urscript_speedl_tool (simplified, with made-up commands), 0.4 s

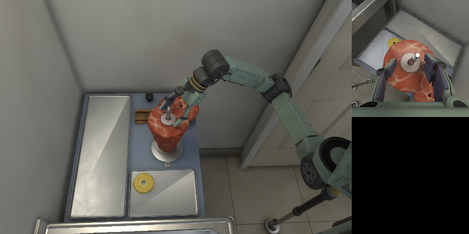R 19 821 543, -53 81 -24, -54 -11 83, 66. Base. Camera 1089, 4 84 54, 100 -4 0

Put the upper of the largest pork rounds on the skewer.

speedl(in_tool([-0.076, 0.034, -0.117, 0.15, 0.17, 0.25]), a=5)
rq_move(185)
set_base([0.000, 0.000, 0.000])
